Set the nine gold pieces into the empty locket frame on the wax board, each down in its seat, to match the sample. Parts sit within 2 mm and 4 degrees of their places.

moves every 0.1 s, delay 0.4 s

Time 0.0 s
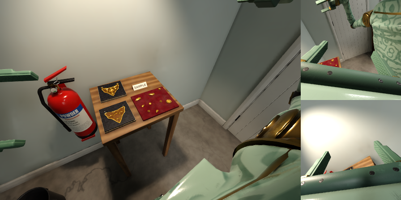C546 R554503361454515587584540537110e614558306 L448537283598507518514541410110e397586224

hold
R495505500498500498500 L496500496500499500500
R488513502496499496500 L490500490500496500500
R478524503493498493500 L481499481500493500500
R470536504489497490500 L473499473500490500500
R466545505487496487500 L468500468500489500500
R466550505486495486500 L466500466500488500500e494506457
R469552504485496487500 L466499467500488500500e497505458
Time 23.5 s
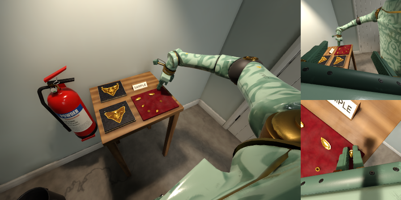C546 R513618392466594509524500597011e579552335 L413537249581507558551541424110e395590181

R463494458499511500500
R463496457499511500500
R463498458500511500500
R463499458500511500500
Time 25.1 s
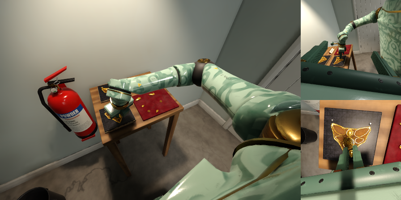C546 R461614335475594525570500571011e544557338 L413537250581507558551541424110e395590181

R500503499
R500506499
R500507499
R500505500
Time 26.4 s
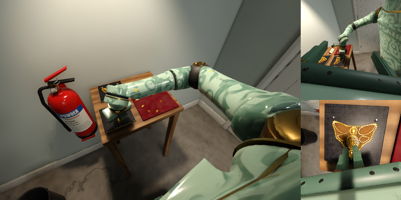C546 R459618333475594525571500570024e543559338 L413537249581507558551541424110e395591181

R505487501499494499500
R515486503498484497500
R527489506497473495500
R539492508496463493500
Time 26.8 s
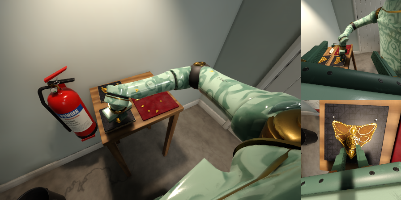C546 R460617333475594525571500570025e543559338 L413537249581507558551541424110e395591181

R547496511496457491500
R550498512497454490500
R550500513499454489500
R551502514501454489500
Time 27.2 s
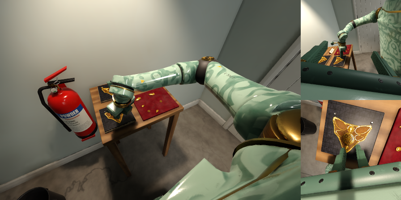C546 R465612334475595517554499584025e550554339 L413537249581507558551541424110e395591181

R549505514502456490500
R547508514503459491500
R538509512504465492500
R526509508503475494500
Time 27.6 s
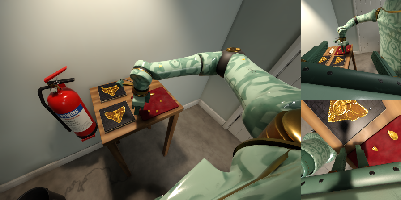C546 R485611339483599500493499600025e566547339 L413537249581507558551541424110e395591181

R515507505502484496500
R507504502
hold
hold
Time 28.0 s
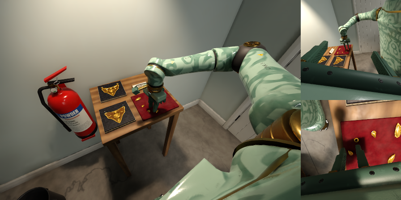C546 R504614345496600498438499579025e576542337 L413537249581507558551541424110e395591181

hold
R501503500
R501507500
R500510500
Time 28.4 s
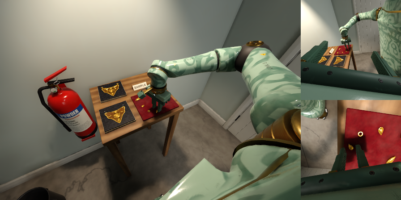C546 R508616347500600500428500569025e577542336 L413537249581507558551541424110e395591181

R500510500
R500508500
R501505499
hold
hold
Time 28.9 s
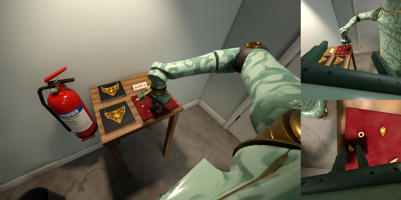C546 R508619347500600500428500569025e577543337 L413537249581507558551541424110e395591181

R500500500
hold
hold
hold
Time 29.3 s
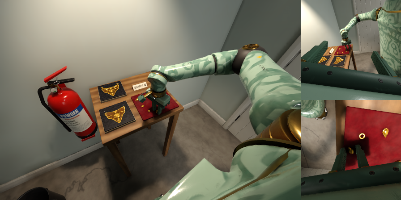C546 R508621347500600500428500569025e576544337 L413537249581507558551541424110e395590181

R500499499500500500484
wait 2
R500500500500500500497
R500496500
R500490500
R496485499500503500500
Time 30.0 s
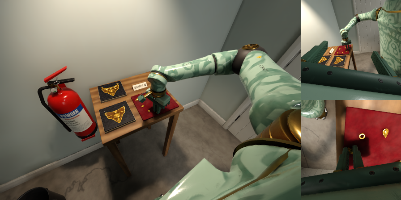C546 R508621346500600500428500569011e576544337 L413537249581507558551541424110e395591181

R488484497500508500500
R475484496500513500500
R462486494500517500500e467495509
R454490492500519500500
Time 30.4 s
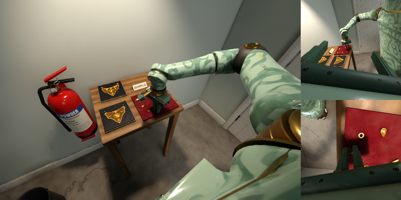C546 R508619347500600500428500570011e577543336 L413537249581507558551541424110e395591181

R452494491501520500500
R452497491500521500500
R452499492500521500500
R451500492500520501500
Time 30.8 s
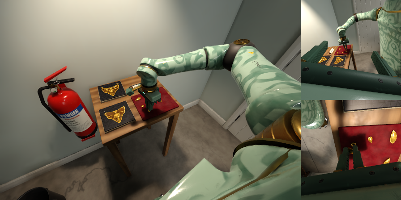C546 R496613345500600500444500583011e568541339 L413537250581507558551541424110e395591181

R451502491501520501500
R453504491501520501500
R457506493500518500500
R464507495500515500500
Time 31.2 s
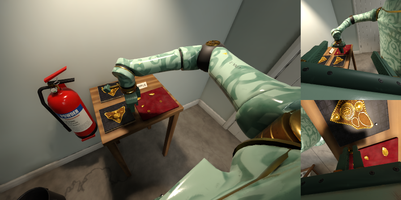C546 R475612341501600500472501596011e548543341 L413537250581507558551541424110e395591181

R474508496501511501500
R485506498501507501500
hold
R499500500
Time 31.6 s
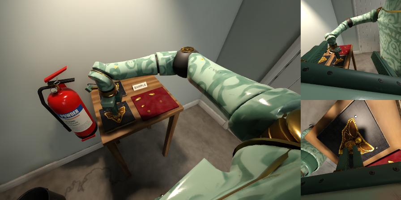C546 R456614338501600499499501600011e529546337 L413537250581507558551541424110e395591181

hold
hold
R501503500
R502507500
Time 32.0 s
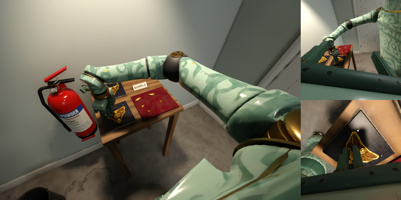C546 R450616337500600500508500600011e521549334 L413537250581507558551541424110e395591181

R502508500
R501505500
R500502500
hold
R500500500
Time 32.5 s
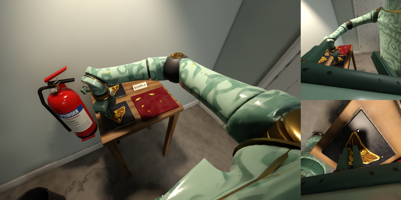C546 R450618337500600500508500600011e521550334 L413537250581507558551541424110e395591181

hold
R500500500500500500508
hold
hold
hold
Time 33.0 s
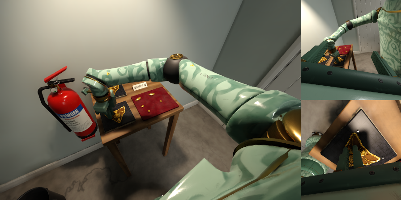C546 R450619337500600500508500600011e521550334 L413537250581507558551541424110e395591181

R501499499
R501494499
R502488501500499501500
R511485505500494501500
R523486511500489500500
R537491517500484500500
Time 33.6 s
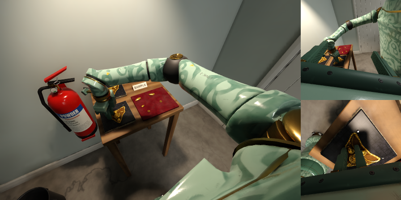C546 R450619337500600500508500600019e521550334 L413537250581507558551541424110e395591181

R546494522500479500500
R551497524500477500500
R551500524500478499500
R549504523500479499500
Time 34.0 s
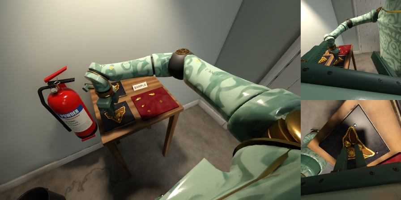C546 R455614339499600500499500600019e527547336 L413537250581507558551541424110e395591181

R543506520500480500500
R532507515500485500500
R522507510500490499500
R510504504500495499500
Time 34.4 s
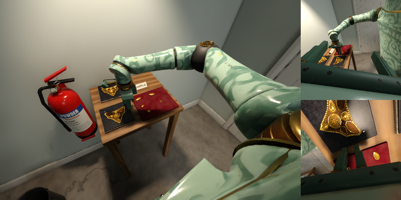C546 R475612349499600500469499595019e546543341 L413537249581507558551541424110e395591181

R503501501
hold
hold
R500504500500500500506
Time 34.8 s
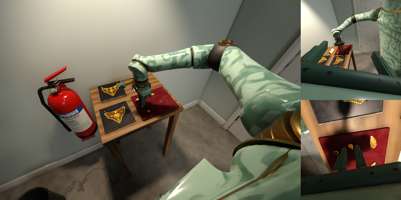C546 R490615356499600500448499585019e558543340 L413537250581507558551541424110e395591181

R500508500
R500510500
R500510500
R500508500
R500505500
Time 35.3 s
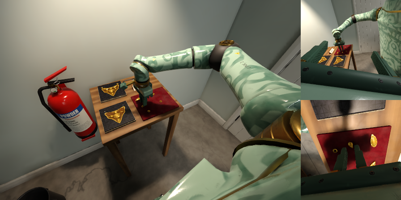C546 R490616356500600500446500584025e559543340 L413537250581507558551541424110e395591181

hold
hold
hold
R501500499500501500484
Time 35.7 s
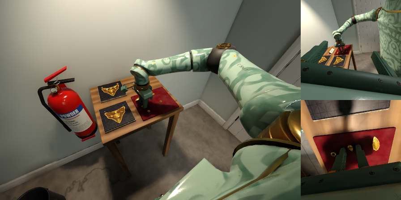C546 R490621356500600500446500584025e558545340 L413537250581507558551541424110e395591181

hold
hold
R500500500500499500497
R500496500
